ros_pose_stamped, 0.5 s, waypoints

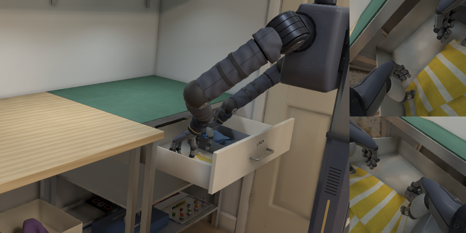R 514 -76 657, -14 21 -97, 93 36 -5, 34, tips 15 22 124, 21 71 126, 4 71 125, -12 72 122, -27 74 109. L 479 96 659, -14 4 -99, -99 -3 14, 36, tips 15 -21 124, 21 -72 126, 4 -72 126, -12 -73 122, -28 -75 109. Base. Camera -491 1508 1336, 57 -77 -28, -78 -61 9
right_pose: {position: {x: 0.5140, y: -0.0763, z: 0.6571}, orientation: {x: -0.562, y: -0.817, z: -0.047, w: 0.117}}
right_gripper: {position: 0.0340}
right_thumb: {thumb_x: 0.0148, thumb_y: 0.0222, thumb_z: 0.1245}
right_index: {index_x: 0.0207, index_y: 0.0709, index_z: 0.1257}
right_middle: {middle_x: 0.0041, middle_y: 0.0714, middle_z: 0.1251}
right_ring: {ring_x: -0.0122, ring_y: 0.0724, ring_z: 0.1216}
right_little: {little_x: -0.0273, little_y: 0.0737, little_z: 0.1093}
left_pose: {position: {x: 0.4786, y: 0.0964, z: 0.6587}, orientation: {x: 0.714, y: -0.697, z: -0.064, w: 0.036}}
left_gripper: {position: 0.0358}
left_thumb: {thumb_x: 0.0153, thumb_y: -0.0213, thumb_z: 0.1242}
left_index: {index_x: 0.0211, index_y: -0.0720, index_z: 0.1256}
left_middle: {middle_x: 0.0035, middle_y: -0.0722, middle_z: 0.1255}
left_ring: {ring_x: -0.0123, ring_y: -0.0728, ring_z: 0.1218}
left_little: {little_x: -0.0277, little_y: -0.0747, little_z: 0.1094}
base: {forward: 0.0000, left: 0.0000, turn_left: 0.000}

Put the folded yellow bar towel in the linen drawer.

right_pose: {position: {x: 0.5169, y: -0.0759, z: 0.6263}, orientation: {x: -0.562, y: -0.818, z: -0.047, w: 0.117}}
right_gripper: {position: 0.0342}
right_thumb: {thumb_x: 0.0147, thumb_y: 0.0227, thumb_z: 0.1247}
right_index: {index_x: 0.0206, index_y: 0.0714, index_z: 0.1259}
right_middle: {middle_x: 0.0041, middle_y: 0.0715, middle_z: 0.1250}
right_ring: {ring_x: -0.0122, ring_y: 0.0723, ring_z: 0.1216}
right_little: {little_x: -0.0272, little_y: 0.0735, little_z: 0.1093}
left_pose: {position: {x: 0.4814, y: 0.0967, z: 0.6255}, orientation: {x: 0.714, y: -0.696, z: -0.063, w: 0.036}}
left_gripper: {position: 0.0364}
left_thumb: {thumb_x: 0.0153, thumb_y: -0.0214, thumb_z: 0.1242}
left_index: {index_x: 0.0212, index_y: -0.0719, index_z: 0.1256}
left_middle: {middle_x: 0.0035, middle_y: -0.0723, middle_z: 0.1256}
left_ring: {ring_x: -0.0129, ring_y: -0.0723, ring_z: 0.1222}
left_little: {little_x: -0.0273, little_y: -0.0740, little_z: 0.1092}
